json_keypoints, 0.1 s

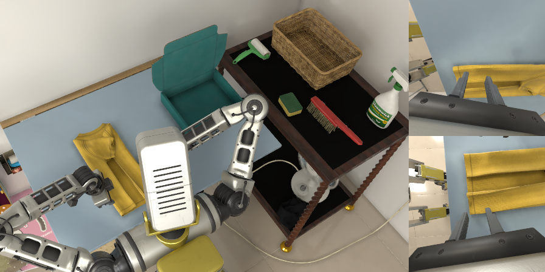R 277 -76 58, 5 29 -96, 98 19 10, 39. L 313 90 68, 6 -29 -96, 98 -15 11, 38. Base. Camera -394 256 1460, 45 -35 -82, -53 -85 7
{"right": {"points": [271.2, -111.3, 173.0, 248.2, -81.7, 55.3, 305.5, -70.8, 61.5]}, "left": {"points": [305.0, 124.3, 182.2, 341.0, 85.4, 70.7, 284.5, 93.8, 64.4]}, "base": [0.0, 0.0, 0.000]}

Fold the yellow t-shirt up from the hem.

{"right": {"points": [267.5, -107.9, 168.2, 244.6, -76.8, 50.9, 302.6, -70.0, 56.0]}, "left": {"points": [285.0, 116.5, 173.9, 321.8, 79.0, 62.3, 264.7, 83.4, 56.8]}}
